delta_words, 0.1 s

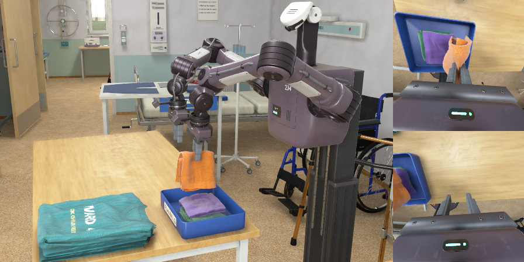R -72 488 1647, 0 100 0, -35 0 94, 36. L 3 483 1413, -6 99 16, -34 -17 92, 9. Base. Camera 1530, 0 27 96, 100 0 0

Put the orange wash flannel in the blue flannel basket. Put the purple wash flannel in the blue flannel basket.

R right 0 L right 0 tipaway 0 close 4 B500500500
